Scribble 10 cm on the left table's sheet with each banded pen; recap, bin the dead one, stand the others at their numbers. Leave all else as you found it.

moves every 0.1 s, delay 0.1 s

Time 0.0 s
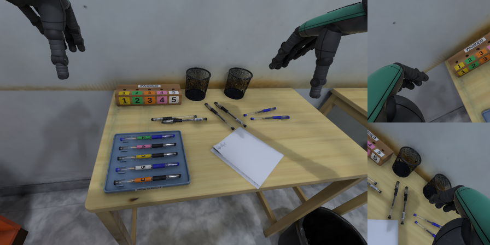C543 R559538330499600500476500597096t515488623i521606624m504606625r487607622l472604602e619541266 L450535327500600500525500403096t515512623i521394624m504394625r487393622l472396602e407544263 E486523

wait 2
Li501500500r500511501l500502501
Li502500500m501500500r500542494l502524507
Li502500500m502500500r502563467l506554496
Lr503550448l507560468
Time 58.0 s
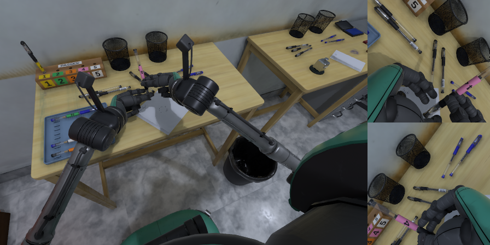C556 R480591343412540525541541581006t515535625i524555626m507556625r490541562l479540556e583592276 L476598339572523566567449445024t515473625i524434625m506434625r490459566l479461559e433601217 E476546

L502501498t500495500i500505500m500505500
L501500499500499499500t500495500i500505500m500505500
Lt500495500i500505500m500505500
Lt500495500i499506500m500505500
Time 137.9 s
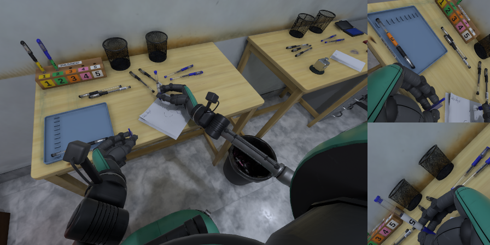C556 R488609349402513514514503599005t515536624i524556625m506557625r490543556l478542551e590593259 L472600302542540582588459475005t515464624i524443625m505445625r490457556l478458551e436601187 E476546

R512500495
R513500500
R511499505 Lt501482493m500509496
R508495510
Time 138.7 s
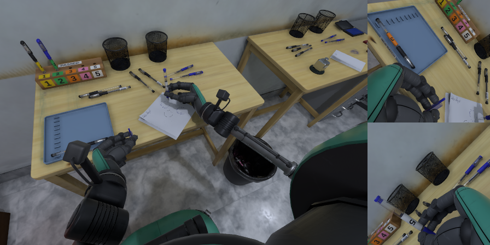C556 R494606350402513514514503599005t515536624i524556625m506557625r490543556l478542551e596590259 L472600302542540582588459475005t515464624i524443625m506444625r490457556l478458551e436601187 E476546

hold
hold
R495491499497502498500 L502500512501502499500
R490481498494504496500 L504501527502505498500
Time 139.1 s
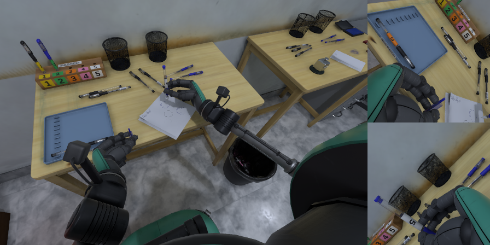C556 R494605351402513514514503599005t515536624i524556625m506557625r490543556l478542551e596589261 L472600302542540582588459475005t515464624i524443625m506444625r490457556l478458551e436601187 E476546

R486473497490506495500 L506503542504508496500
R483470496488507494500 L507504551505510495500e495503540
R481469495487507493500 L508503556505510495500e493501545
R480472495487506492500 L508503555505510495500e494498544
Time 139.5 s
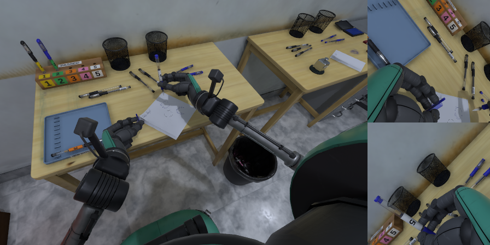C556 R489595350404522519523514596005t515536624i524556625m506557625r490543556l478542551e596588266 L474601317551534579583457465005t515464624i524443625m506444625r490457556l478458551e436603199 E476546

R479479495487507492500 L506502546504509496500
R478485495488507492500 L504501533503507497500
R479490494489506493500 L502501517
R482492495491504495500e472505519 L501500506
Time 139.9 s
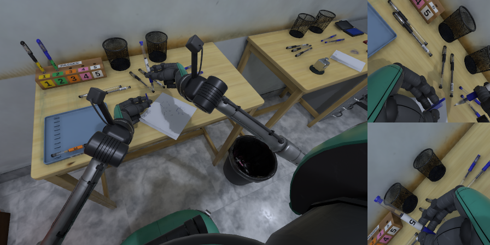C556 R481587348410536524535528589005t515536624i524556625m506557625r490543556l478542551e587590277 L477601336562526574575455452005t515464624i524443625m506444625r490457556l478458551e434602214 E476546

R490496497495502497500
R497499499498501499500
hold
hold
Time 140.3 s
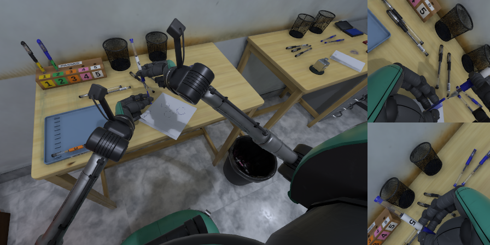C556 R476585347413542524540533585005t515536624i524556625m506557625r490543556l478542551e579591282 L477602338563526573575455452005t515464624i524443625m506444625r490457556l478458551e434602215 E476546

Lt500482494
hold
hold
R501504498 L499497501
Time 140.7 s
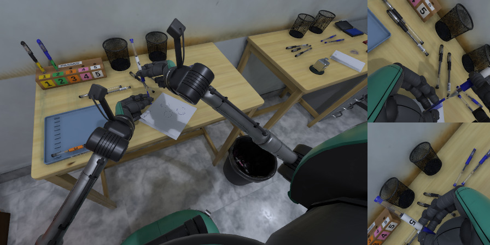C556 R476585347413542524540534585005t515536624i524556625m506557625r490543556l478542551e579591282 L477602338563526573575455452005t514464624i524444625m506444625r490457556l478458551e434602215 E476546

R502508496500500499500 L498494503
R503510495 L498492504
R503510495 L498492504
R503509495 L499494503
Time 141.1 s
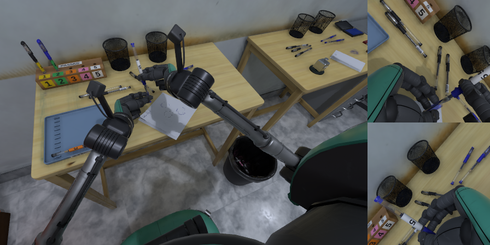C556 R477588346413543524540533585005t515536624i524556625m506557625r490543556l478542551e580592280 L477600339563526573575455452005t514464624i524444625m506444625r490457556l478458551e434602217 E476546

R502507496 L499495502
L499497501
hold
hold
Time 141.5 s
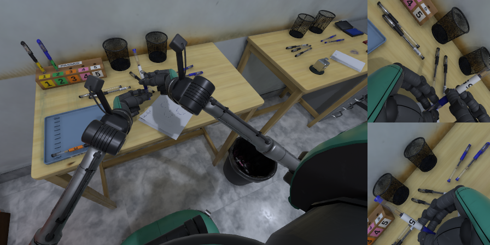C556 R478591344413543524540533585005t515536624i524556625m506557625r490543556l478542551e582592278 L476598340563526573575454452005t514464624i524444625m506444625r490457556l478458551e434601218 E476546

Rt501509497i499495498m500496498 Lt502484494i499507497m500508496
Rt500501500i500499500m500499500 Lt502486495i499506498m500507497
Rt500499500i500501500m500501500 Lt502488496
Rt500499500i500502500m500502500 Lt501489496i499505498
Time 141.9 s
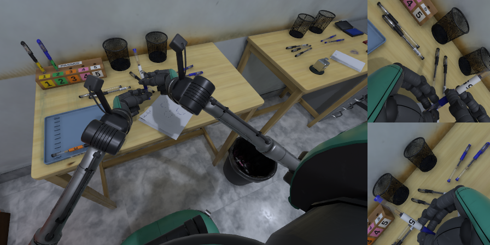C556 R478591344413543524540533585007t516535625i525557626m506557626r490543556l478542551e582592278 L476598340563526573575454452005t514464624i524443625m507444625r490457556l478458551e434601218 E476546

Rt499498500i500502500m500502500 Lm499506497
Rt500498500i500503500m500503500 Lt501490497i499505499
Rt499495500i500506500m500505500r500499504l500498503
Ri499505500 Li499504499
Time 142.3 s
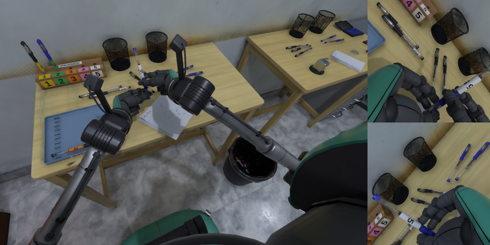C556 R478591344413543524540533585013t516533625i524560626m506560625r490543556l478542551e582592278 L476598340563526573575455452005t515464624i524443625m506444625r490457556l478458551e434601218 E476546

Rr500498507l501498506 Lm500505498
Rt500499500l500500504
R506497498500498500500r500501503l500500502
R517492496500496500500r500500502l500500502 Lt500490497
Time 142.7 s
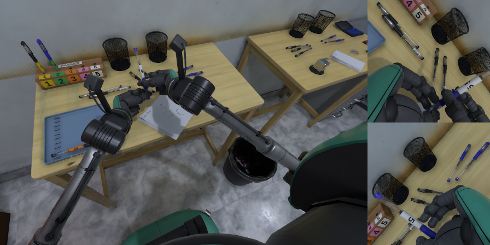C556 R478591344413543524540533585020t515529625i524564626m506564625r490541563l478540557e582592278 L476598340563526573575455452006t515464624i524443625m507444626r490457556l478458551e434601218 E476546

R525488494500495500500r500500502 L498498501500501504500
R526487493500494500500r500499502e536477498 L494494502500502510500
R519489494500495500500l500500501 L489489505500502518500e484493515
R509494497 L485485507500503525500
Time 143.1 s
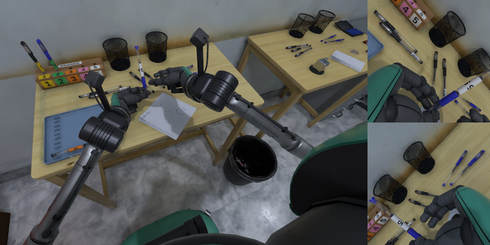C556 R487586342412543518534533588020t515529625i524564626m506564625r490541565l478540558e593586277 L474597340562532572578462450006t515464624i524443625m507444626r490457556l478458551e432601219 E476546

L482483508499504530500
L481483509499504532500
Rl501499501 L481482509499504533500e480482524
L482482509499504533500e480481523
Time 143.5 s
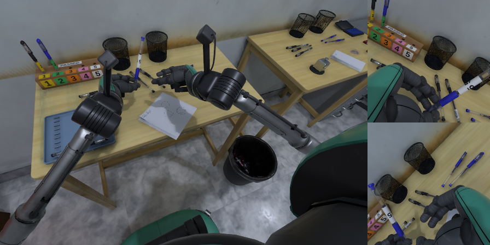C556 R489585341411543517533533588020t515529625i524564626m506564625r490541566l478540559e596583276 L467590344546556569584496446006t515464624i524444625m507444626r490457556l478458551e425596228 E476546

L482482509500504533500e482480520
L482484509500504532500e484481518
L482484509499504532500e484480516
L482485509499505532500e484481515
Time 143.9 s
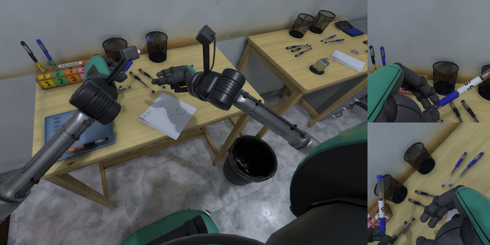C556 R489586341411543517533533588020t515529625i524564626m506564625r490541566l479539560e596583277 L458584347519573566574534442006t515464624i524444625m507444626r490457556l478458551e417588237 E476546

L483485510500506533500e484480512
L483487511500506532500e484480510
L483487512499507532500t501490497
L483489513499509531500
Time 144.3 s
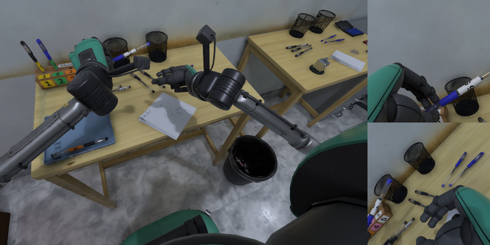C556 R489585341411543517533533588020t515529625i524564626m506564625r490541566l479539560e596583276 L449578352489576565546562436006t515464624i524444625m507444626r490457556l478458551e411579242 E476546

L483491515498510531500
L484492516498511531500
L484494517498512530500e483476503
L484495519497513529500
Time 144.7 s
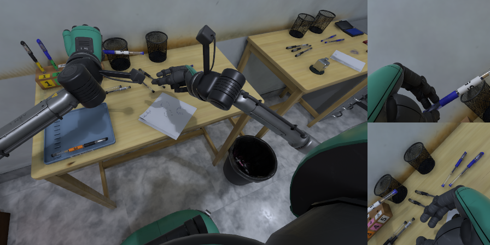C556 R489586341411543517533534588020t515529625i524564626m506564625r490541566l479539560e596583276 L441574358465567565505571430006t515464624i524444625m507444626r490457556l478458551e404571244 E476546

L484496520496514529500
L485497521496515529500
L485497521496516528500
L484498521495516528500e490471505
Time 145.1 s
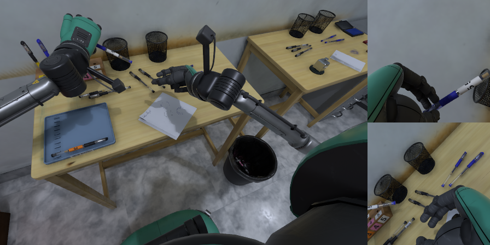C556 R489586341411543517533533588020t515529625i524564626m506564625r490541566l479539560e596583276 L434572367452553570462559429006t515464624i524444625m507444626r490457556l478458551e399561246 E476546

L484498521495515528500e492468507
L484498521495515528500
L485499522495515527500
L484499523495514526500
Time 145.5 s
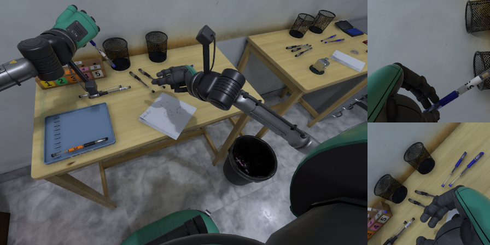C556 R489586341411543517533534588020t515529625i524564626m506564625r490541566l479539560e596583276 L427571376449538577429531437006t515464624i524444625m507444626r490457556l478458551e396549249 E476546

L484501525496513523500
L484503528497511519500
L485505528497508514500
L487505526498505509500
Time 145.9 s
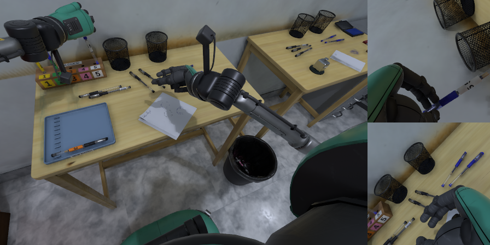C556 R489586341411543517533533588020t515529625i524564626m506564625r490541566l479539560e596583277 L420571387452527584414503450006t515464624i524444625m507444626r490457556l478458551e399539255 E476546

L492504519499503505500
L497503509
Lt502490497
L500499499
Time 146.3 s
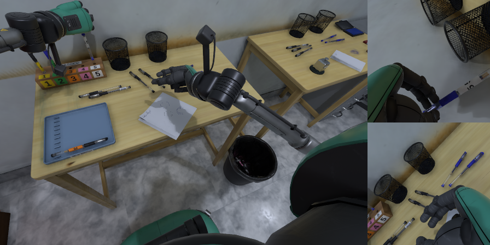C556 R489586341411543517533534588020t515529625i524564626m506564625r490541566l479539560e596583276 L417573394454525585412496453006t515464624i524444625m507444626r490457556l478458551e406537261 E476546

hold
hold
hold
L500505498498500500500
L500509497496499500500
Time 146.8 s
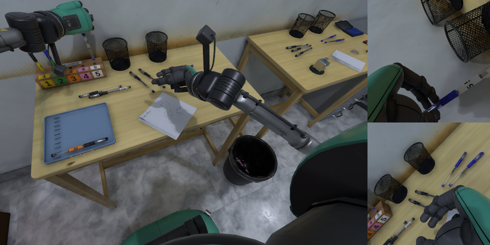C556 R489586341411543517533534588020t515529625i524564626m506564625r490541566l479539560e596583276 L417572394454526585412497453006t516464624i524443625m507444626r490457556l478458551e406537261 E476546

L500509498
L499506500
L497505503499500499500
L497503506500500500500
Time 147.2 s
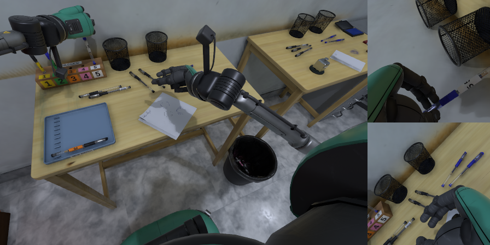C556 R489586341411543517533534588020t515529625i524564626m506564625r490541566l479539560e596583276 L417576393453529583412495452006t516464624i524443625m507444626r490457556l478458551e406537262 E476546

L501503503503501501500
L503502497505500502500
L500499496
L499498498502500501500
